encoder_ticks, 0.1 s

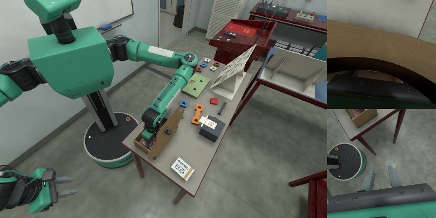R joints 91 49 -84 94 -69 78 -45, 619 -200 237, -1 45 -89, 100 0 -1, 34. L joints 88 43 -101 109 84 -79 91, 539 179 71, 0 0 -100, 39 -92 0, 83. Torso joints 608. Base. Camera 880 3 826, -51 36 -78, 54 84 3
3086,2609,1096,3122,1259,2938,1533,34,3049,2532,898,3291,3005,1155,3079,83,608,0,0,2048

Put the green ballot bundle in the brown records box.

3086,2609,1096,3122,1259,2939,1533,34,3092,2558,904,3344,3039,1128,3197,87,608,0,0,2048
